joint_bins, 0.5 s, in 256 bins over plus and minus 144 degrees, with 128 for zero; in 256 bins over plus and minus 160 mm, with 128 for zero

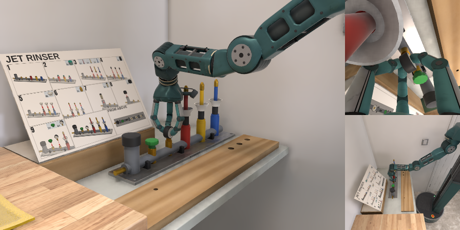R joints -22 46 49 -27 -78 -117, 603 185 72, -11 11 -99, -77 62 15, 11, tips 0 -8 147, 21 12 152, -7 4 148. Torso joints 730. Base. Camera -284 673 382, 84 -48 -25, -50 -87 0

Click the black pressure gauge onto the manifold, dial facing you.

128 128 132 128 124 126 77 128 113 131 143 137 134 113 136 133 128 128 128 128
